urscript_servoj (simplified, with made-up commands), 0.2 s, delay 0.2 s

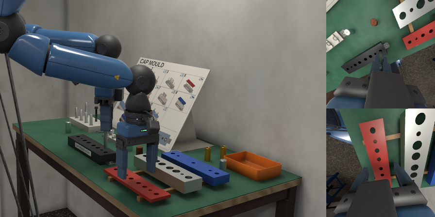R joints 23 -18 95 0 -77 -113, 288 -305 50, 0 0 -100, 100 0 0, 74. L joints -53 6 82 0 -89 11, 317 -95 110, 0 1 -100, -67 -74 -1, 11. Torso joints 831. Base. Camera -248 -1121 415, 59 78 -21, 81 -59 4
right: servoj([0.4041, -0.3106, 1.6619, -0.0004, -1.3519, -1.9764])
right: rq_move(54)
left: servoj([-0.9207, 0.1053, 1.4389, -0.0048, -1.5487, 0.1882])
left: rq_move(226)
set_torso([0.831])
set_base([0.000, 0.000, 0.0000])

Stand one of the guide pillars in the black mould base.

right: servoj([0.4060, -0.3097, 1.6606, 0.0004, -1.3518, -1.9785])
left: servoj([-0.9163, 0.1104, 1.4059, -0.0008, -1.5176, 0.1847])
left: rq_move(254)
set_base([0.000, 0.000, -0.0001])
